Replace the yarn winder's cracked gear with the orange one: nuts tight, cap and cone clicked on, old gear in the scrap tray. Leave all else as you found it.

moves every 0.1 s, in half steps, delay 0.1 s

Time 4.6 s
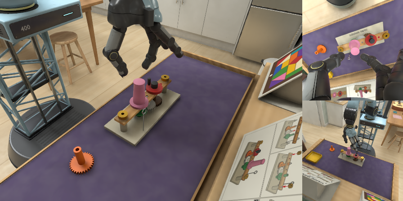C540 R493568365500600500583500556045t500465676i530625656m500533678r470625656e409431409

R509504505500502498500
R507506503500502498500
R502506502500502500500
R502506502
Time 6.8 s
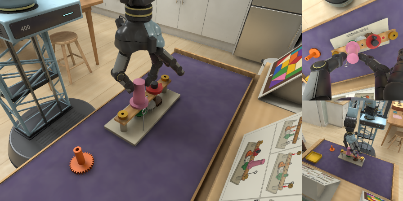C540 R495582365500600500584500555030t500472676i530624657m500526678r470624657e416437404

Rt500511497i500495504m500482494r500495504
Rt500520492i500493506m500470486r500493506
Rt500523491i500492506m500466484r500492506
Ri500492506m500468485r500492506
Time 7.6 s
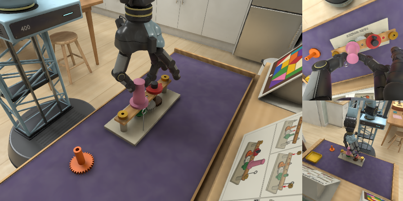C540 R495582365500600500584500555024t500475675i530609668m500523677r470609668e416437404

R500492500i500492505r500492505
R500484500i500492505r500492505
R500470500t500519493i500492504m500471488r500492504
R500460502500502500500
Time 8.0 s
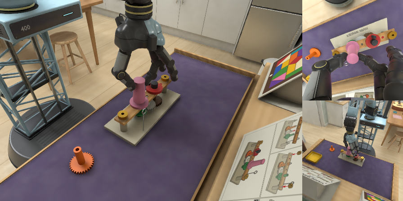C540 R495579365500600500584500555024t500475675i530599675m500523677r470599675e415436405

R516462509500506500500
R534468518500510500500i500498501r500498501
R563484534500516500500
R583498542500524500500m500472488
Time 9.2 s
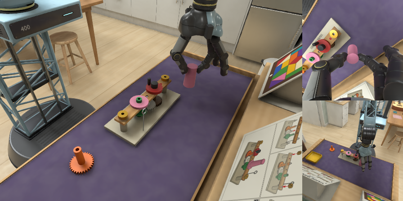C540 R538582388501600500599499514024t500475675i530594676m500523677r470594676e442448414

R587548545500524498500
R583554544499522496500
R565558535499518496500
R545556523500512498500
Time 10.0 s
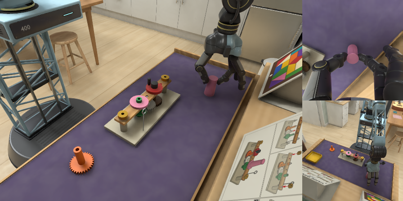C540 R560601400502600499600498493025t500475675i530594676m500523678r470594676e464468421

Rm500500499
Rm500500499
Rt500499500m500500499
Rt500497500m500502500
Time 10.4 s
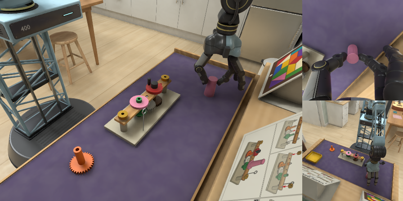C540 R560601400502600499600498493029t500473676i530594676m500525678r470594676e464468421

Rt500494500i500510495m500505500r500510495
Ri500517491m500505500r500517491
Ri500517491r500517491
Ri500516490r500516490
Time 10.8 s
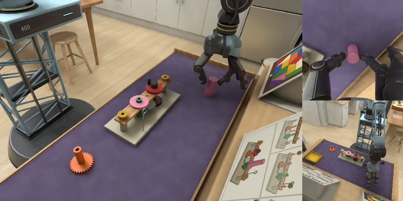C540 R560601400502600499600498493039t500468676i530609669m500530678r470609669e464468421

Ri500514490r500514490
Ri500511491r500511491
hold
hold
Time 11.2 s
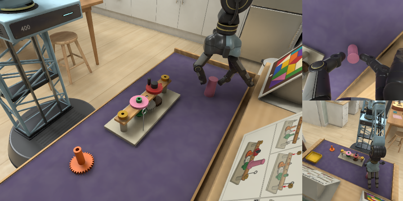C540 R560601400502600499600498493040t500467676i530622660m500530678r470622660e464468421

R500482500i500504496r500504496
R500466500
R496452499
R487452496500496500500t500501500i500503497m500499500r500504497
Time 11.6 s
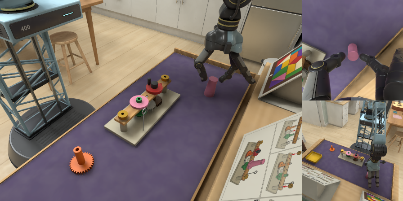C540 R560595400502600499600498493040t500467676i530621660m500530678r470621660e462465421

R463454488500488500500t500502499m500496499r500503497
R435460479500480502500t500508498i500500499m500487497r500499500
R414466473500474502500t500501500i500504496m500499500r500501499
R405470470500470502500t500507499i500503498m500492498r500498502
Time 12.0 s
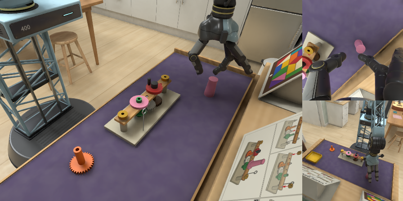C540 R551588397502600499600498503029t500471675i530619662m500523676r470622659e456458420

R399474467500466502500t500497501i500508493m500506502r500502498
R396476466500466502500i500505496
R396480466500466502500t500496501i500503497r500502498e424454473
R397484468500468502500e427458476
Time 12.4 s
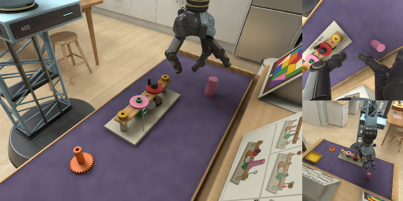C540 R530583390502600499596498527034t500470675i530624657m500527678r470624658e441446416

R399490469501468504500e431464480
R408496472501470504500
R431506478500478502500
R455512486500486502500
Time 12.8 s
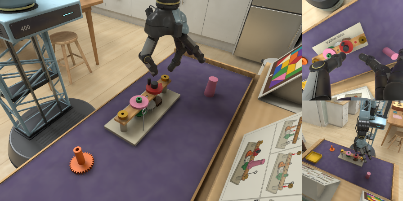C540 R511581384501600500588499548036t500469676i530625657m500528678r470625657e426438412

R481510493
hold
hold
R500500500
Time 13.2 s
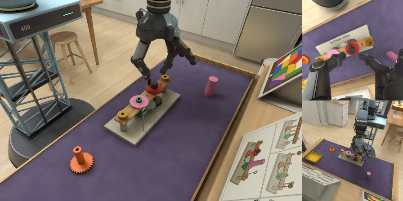C540 R507582383501600500586499551036t500469676i530625657m500529678r470625657e423437410

R500502500t500501500m500499500
R500512500t500502500i500499501m500496499
R500524500t500507498i500495505m500488496r500495504
R500538500t500500501i500500501m500499500r500500501
R500544500t500500501i500501499m500503501
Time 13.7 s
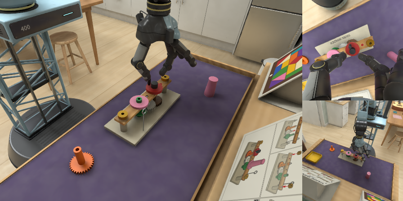C540 R507586383500600500586500551026t500472675i530623659m500522676r470622658e425439409

R500538500
R498524500r500501499
R498510500i500503497
hold
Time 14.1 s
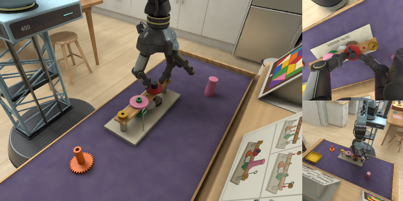C540 R506592383500600500586500551032t500471676i530622659m500527678r470624657e428441407

hold
Rt500504499i500503497m500497500
Rt500506499m500496500
Rt500506500m500496500
Rt500505500i500503497m500496500
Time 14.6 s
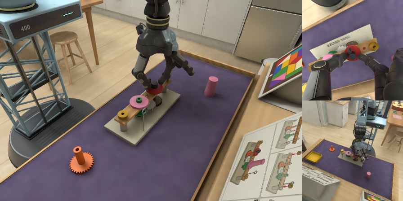C540 R507592383500600500586500551026t500474676i530622660m500524678r470625657e428441407

Rt500504500m500496500
Rt500503500m500496500
Rt500504499i500503498m500494498r500498502
Rt500512496i500499500m500483493r500494505
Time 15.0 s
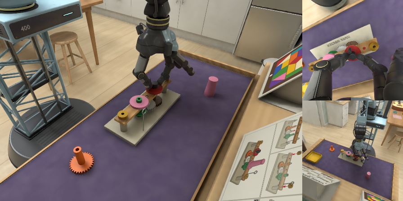C540 R506592383500600500586500551020t500478676i530621660m500521678r470625657e428441407

Rt500519492i500495504m500473487r500493506
Ri500492506m500473487r500492506
Rt500520492i500492506m500472488r500492506
Ri500492506m500472487r500492506
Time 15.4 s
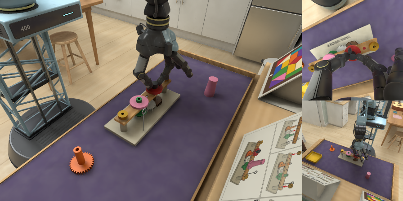C540 R506593383500600500586500551015t500480675i530617663m500519677r470618662e428441407

Ri500492505r500492505
Rt500519492i500492505r500492505
Rt500518492i500492505m500473488r500492505
R500494500t500518493i500492505m500474489r500492505
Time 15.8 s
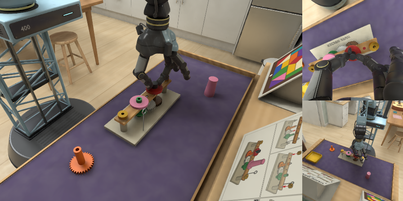C540 R506593383500600500586500551015t500480675i530606670m500519677r470607670e428441407

R500488500t500517493i500493504m500475489r500492505
R500474500r500493503
R500462498t500516493m500476489
R494452487500504500500i500498501m500476490r500497501
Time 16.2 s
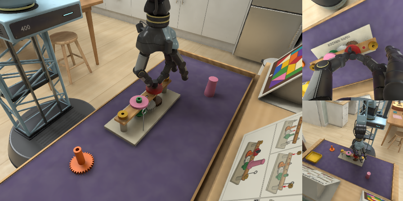C540 R507590383500600500586500551015t500480675i530599675m500519677r470599675e427440408

R484448466500510500500
R473454440500520500500
R463466415500528502500
R456482400500534502500
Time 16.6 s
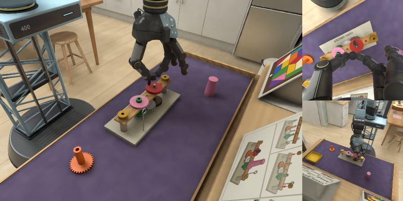C540 R503579374501600499591500543015t500480675i530598676m500519677r470596676e419436409

R451496395500536500500t500515494i500499500m500476490r500499501
R451512395500536500500
R453526397500534500500i500499500
R458544402500532500500i500498501r500499500
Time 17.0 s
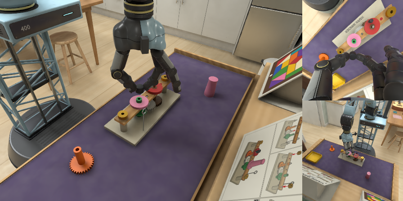C540 R493579353500600500598500518015t500480675i530596676m500519677r470595676e417439401

R462560409500530500500
R466576423498526500500
R473592438498520500500
R481596459498514498500
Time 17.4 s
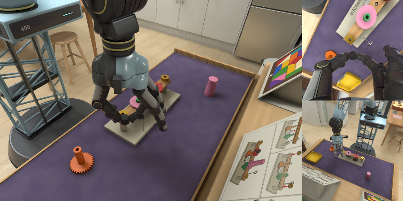C540 R486590337500600500600500500015t500480675i530595677m500519677r470594676e419445393

R490592475498508498500
R494574491
R500550500
R500526502t500507498m500488496
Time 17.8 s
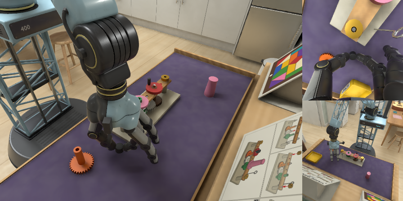C540 R483610331500600500600500493015t500480675i530595677m500519677r470594676e424457384

Rt500500499m500499500
R500502502500500500500t500499500m500501500
hold
Rt500499500
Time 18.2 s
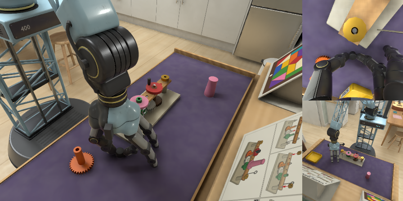C540 R483612331500600500600500493019t500478675i530595677m500521678r470594676e425457383

Rm500500499
Rt500495500i500502499m500504500r500502499
Rt500493500i500516491m500507500r500515492
Ri500521488m500505500r500520489
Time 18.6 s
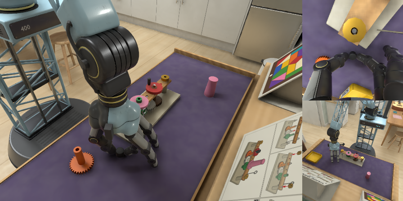C540 R483612331500600500600500493024t500476676i530596676m500523678r470595676e425457383

Rt500497500i500520487m500502500r500520488
Ri500515489r500515489
Ri500510492r500511491
hold
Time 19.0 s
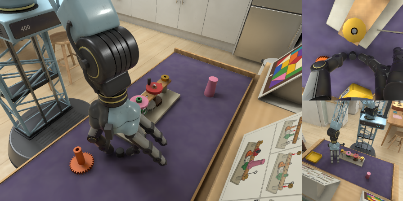C540 R483612331500600500600500493032t500472676i530617663m500527678r470617663e425457383

Ri500503497
Ri500502498r500502498
R500490500
R500474500
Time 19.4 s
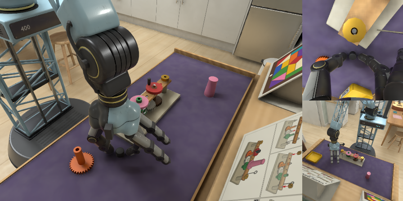C540 R483612331500600500600500493032t500472676i530624657m500526678r470624657e424457384

R500448502500502500500t500496500m500504500
R501424508500504500500t500492500m500508500
R506408521500508500500t500489500m500511500
R513404538500514500500t500488500m500511500
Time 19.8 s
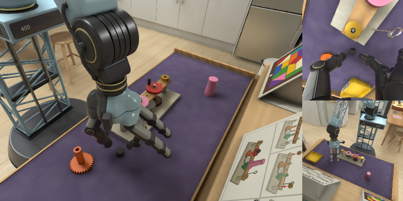C540 R484600332501600499600499491041t500467676i530624657m500532678r470624657e421449390

R520414555502524500500t500488500m500511500
R525432571502532502500t500489500m500510500
R527454583502536502500t500493500
R529472586500536502500
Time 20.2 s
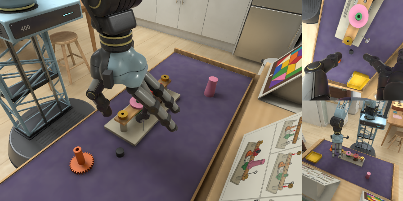C540 R488584344501600500596499473067t500454676i530624657m500544678r470624657e420439403

R529490586500536500500
R529508582502536500500
R522520567502528500500
R514530544502518502500
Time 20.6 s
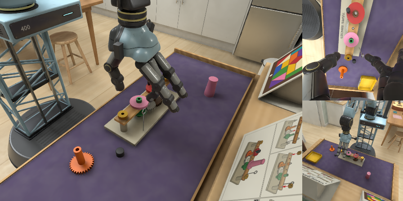C540 R493582359501600499588499452071t500452676i530624657m500546678r470624657e423436412

R508526521500510500500
hold
R498502502500500500500
hold
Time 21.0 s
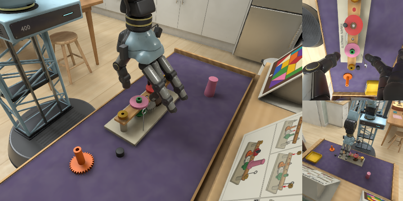C540 R495587365500600500583500444071t500452676i530624657m500546678r470624657e427437414

hold
R500512500t500501500m500499500
R500524500t500504500i500497503m500494500r500497503
R500540500t500501500i500501500m500499500r500501500
